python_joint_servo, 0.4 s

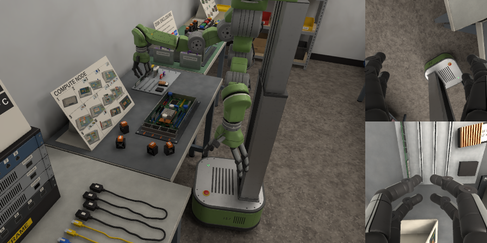R joints -6 20 33 51 133 130 -29, 595 -144 93, 0 0 -100, -98 22 0, 13, tips 19 -14 146, 18 14 147, -18 14 147, -18 -14 146. L joints 86 -15 76 55 68 -157 127, 115 607 179, 0 0 -100, 81 -58 0, 126, tips 18 74 147, 18 -74 147, -18 -74 147, -18 74 147. Torso joints 757. Base. Camera 197 1362 863, 8 -81 -58, -99 -13 4
right.servo_j([-0.101, 0.341, 0.570, 0.892, 2.323, 2.270, -0.499])
right.gripper.move(0.013)
right.move_thumb(0.019, -0.014, 0.146)
right.move_index(0.018, 0.014, 0.147)
right.move_middle(-0.018, 0.014, 0.147)
right.move_ring(-0.018, -0.014, 0.146)
left.servo_j([1.493, -0.265, 1.326, 0.964, 1.189, -2.739, 2.214])
left.gripper.move(0.126)
left.move_thumb(0.018, 0.074, 0.147)
left.move_index(0.018, -0.074, 0.147)
left.move_middle(-0.018, -0.074, 0.147)
left.move_ring(-0.018, 0.074, 0.147)
torso.move(0.757)
base.move(0.000, 0.000, 0.000)

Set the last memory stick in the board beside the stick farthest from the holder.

right.servo_j([0.004, 0.475, 0.431, 0.798, 2.426, 2.102, -0.494])
right.gripper.move(0.012)
left.servo_j([1.494, -0.262, 1.323, 0.964, 1.188, -2.739, 2.211])
